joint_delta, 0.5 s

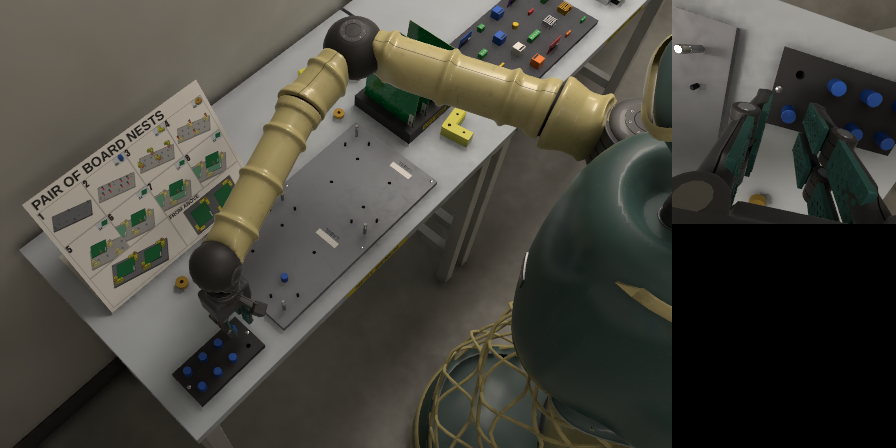R joints 91 14 79 94 -89 -80 108, 704 145 67, 0 -1 -100, 47 88 -1, 30. Torso joints 707. Base. Camera 378 591 1317, 13 -49 -86, -97 -26 0

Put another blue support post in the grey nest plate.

R492492495491489510501500 T503 B500500501
